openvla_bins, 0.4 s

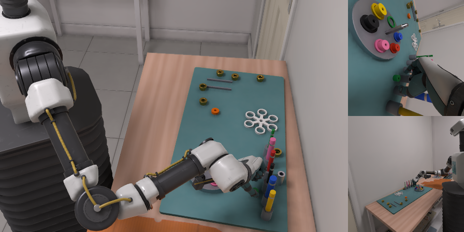R 234 200 1116, 53 65 54, 12 -69 71, 24, tips 15 20 124, 15 74 126, 6 43 74, -10 40 66, -21 39 59. Base. Camera 970, 0 -72 -69

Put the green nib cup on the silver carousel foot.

128 134 134 128 128 128 45 128 132 128 128 123 127 128 128 128 128 128 128 128 128 128 128 128 128
